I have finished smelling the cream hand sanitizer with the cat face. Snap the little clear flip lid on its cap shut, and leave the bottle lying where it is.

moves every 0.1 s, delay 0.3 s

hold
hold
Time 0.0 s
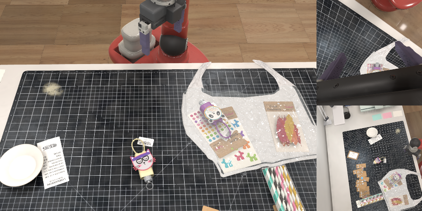C555 R506635397500600500569500573110e517619471

R500500500
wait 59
R503506488497512496496
R506512475495526491491
R508517462494539486500
R509518456494547481494
R509518454496550478500
R508515455498550477495
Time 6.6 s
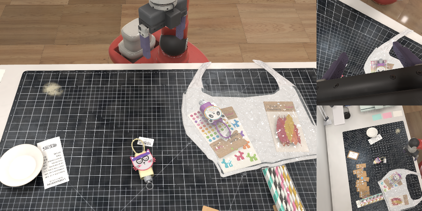C555 R507637392505600496580498560101e517619470

R507512456500550475500
R505510458502549473495
R501508459504548472500
R498507460505547471495
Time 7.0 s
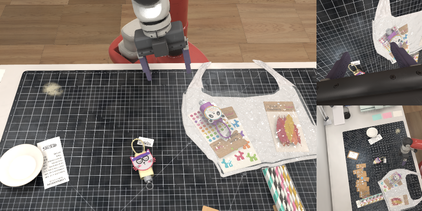C555 R511644373526595480596473497090e515621464

R496505462507546469500
R493504464508545467500
R489503465509544467500
R486503466509543466500
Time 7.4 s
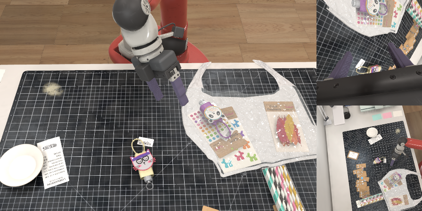C555 R512648356541583462556444439080e513622459

R484503467510542464500
R480504469510540463500
R478503473510537465500
R478503477509533467500
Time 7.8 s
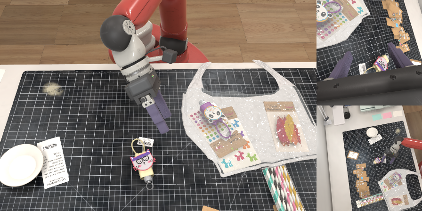C555 R508650341547568444481446418080e511623455

R482503482507526473500
R485502488504520480500
R491500494502511489500
hold
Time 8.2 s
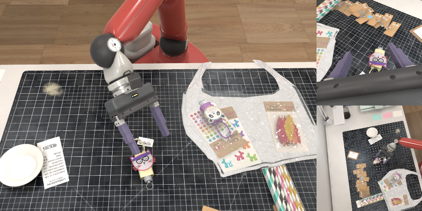C555 R499652329544555428422483440080e510625450

hold
hold
hold
hold
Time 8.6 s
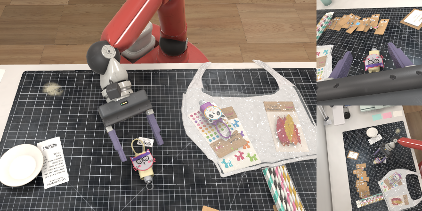C555 R495653325540550423411502455080e509625449

R501499502
hold
hold
hold
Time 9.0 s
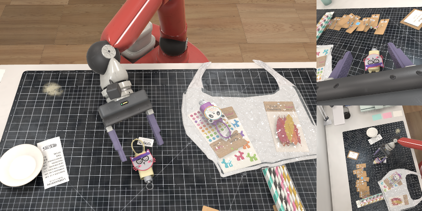C555 R495653325540550423411501455080e509625449

hold
hold
hold
hold
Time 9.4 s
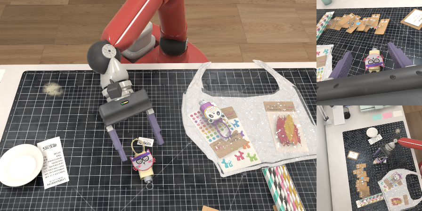C555 R495653326540550423411501455080e509625450

hold
hold
hold
hold
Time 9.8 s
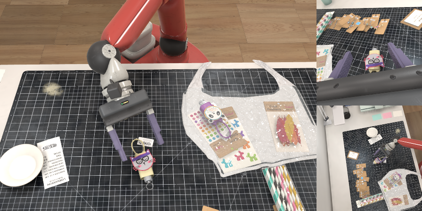C555 R495653326540550423411501455080e509625450

hold
hold
hold
hold
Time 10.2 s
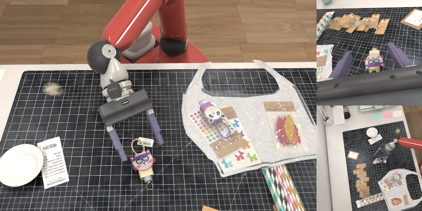C555 R495653326540550423411501455080e509625450

hold
hold
hold
hold
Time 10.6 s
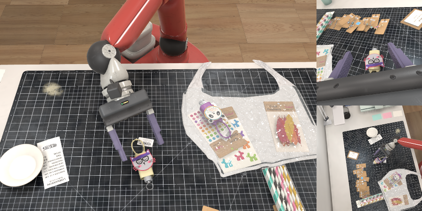C555 R495653326540550423411501455080e509625450

hold
hold
hold
hold
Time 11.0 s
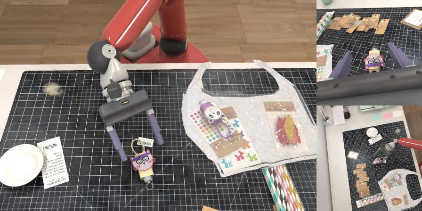C555 R495653326540550423411501455080e509625450

hold
hold
hold
hold
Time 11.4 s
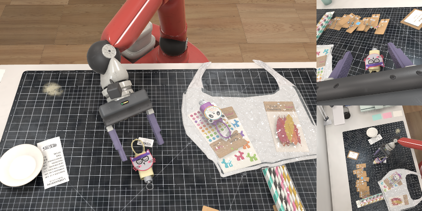C555 R495653326540550423411501455080e509625450

hold
R504514495
R507528489500500500494e496503492
R507535486
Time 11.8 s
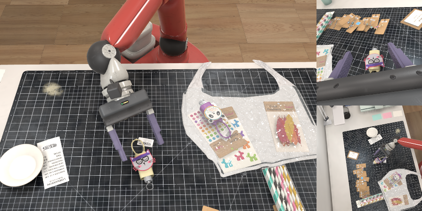C555 R495653326540550423411501455080e509625450

R504530489
R504523492
R502512496
hold
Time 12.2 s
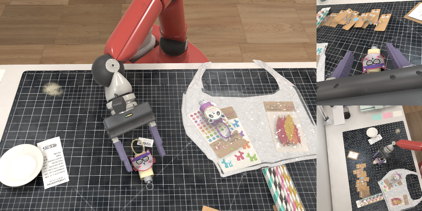C555 R497662322540550423411501455074e508626447

R500500501
hold
R500499501500500500468
hold
